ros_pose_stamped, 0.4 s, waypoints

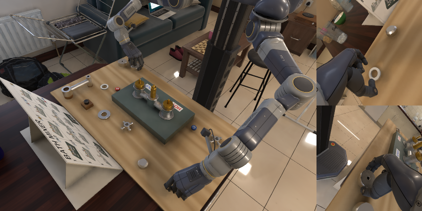R 313 -284 36, 0 1 -100, -9 100 1, 46, tips 15 15 124, 24 77 125, 7 76 125, -10 40 66, -21 39 59. L 662 327 40, 1 -1 -100, -87 50 -1, 27, tips 16 -18 106, 16 -76 108, 6 -44 74, -10 -40 66, -21 -39 59. Base. Camera 938 414 713, -53 -43 -73, -68 72 7
right_pose: {position: {x: 0.3134, y: -0.2840, z: 0.0359}, orientation: {x: 0.046, y: -0.999, z: -0.007, w: 0.001}}
right_gripper: {position: 0.0464}
right_thumb: {thumb_x: 0.0149, thumb_y: 0.0152, thumb_z: 0.1244}
right_index: {index_x: 0.0236, index_y: 0.0766, index_z: 0.1253}
right_middle: {middle_x: 0.0067, middle_y: 0.0765, middle_z: 0.1255}
right_ring: {ring_x: -0.0101, ring_y: 0.0404, ring_z: 0.0660}
right_little: {little_x: -0.0212, little_y: 0.0393, little_z: 0.0594}
left_pose: {position: {x: 0.6616, y: 0.3270, z: 0.0400}, orientation: {x: -0.502, y: 0.865, z: -0.006, w: 0.004}}
left_gripper: {position: 0.0269}
left_thumb: {thumb_x: 0.0165, thumb_y: -0.0179, thumb_z: 0.1064}
left_index: {index_x: 0.0162, index_y: -0.0758, index_z: 0.1077}
left_middle: {middle_x: 0.0061, middle_y: -0.0436, middle_z: 0.0742}
left_ring: {ring_x: -0.0097, ring_y: -0.0400, ring_z: 0.0664}
left_little: {little_x: -0.0214, little_y: -0.0388, little_z: 0.0593}
base: {forward: 0.0000, left: 0.0000, turn_left: 0.000}

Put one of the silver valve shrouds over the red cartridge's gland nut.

right_pose: {position: {x: 0.3135, y: -0.2845, z: 0.0411}, orientation: {x: 0.046, y: -0.999, z: -0.007, w: 0.001}}
right_gripper: {position: 0.0289}
right_thumb: {thumb_x: 0.0159, thumb_y: 0.0312, thumb_z: 0.1224}
right_index: {index_x: 0.0227, index_y: 0.0681, index_z: 0.1241}
right_middle: {middle_x: 0.0059, middle_y: 0.0682, middle_z: 0.1239}
right_ring: {ring_x: -0.0100, ring_y: 0.0404, ring_z: 0.0607}
right_little: {little_x: -0.0204, little_y: 0.0404, little_z: 0.0552}
left_pose: {position: {x: 0.6617, y: 0.3269, z: 0.0399}, orientation: {x: -0.502, y: 0.865, z: -0.006, w: 0.004}}
left_gripper: {position: 0.0272}
left_thumb: {thumb_x: 0.0168, thumb_y: -0.0175, thumb_z: 0.1063}
left_index: {index_x: 0.0163, index_y: -0.0760, index_z: 0.1069}
left_middle: {middle_x: 0.0061, middle_y: -0.0436, middle_z: 0.0743}
left_ring: {ring_x: -0.0097, ring_y: -0.0401, ring_z: 0.0665}
left_little: {little_x: -0.0212, little_y: -0.0388, little_z: 0.0591}
base: {forward: 0.0000, left: -0.0001, turn_left: 0.000}
